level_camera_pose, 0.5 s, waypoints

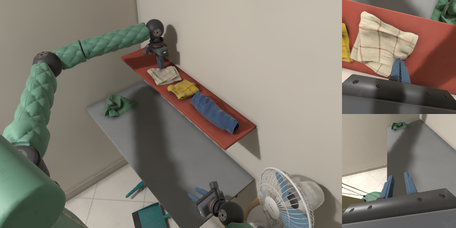R 98 1008 515, -53 53 66, 78 0 63, 28. L -51 821 1131, 12 99 -3, -60 9 80, 2. Base. Camera 1164, 0 72 69, 100 0 0
R524752379447553566578500563028 L487705533512599497440509580002 B500500500

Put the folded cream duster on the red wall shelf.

L491698532526597500450513586003
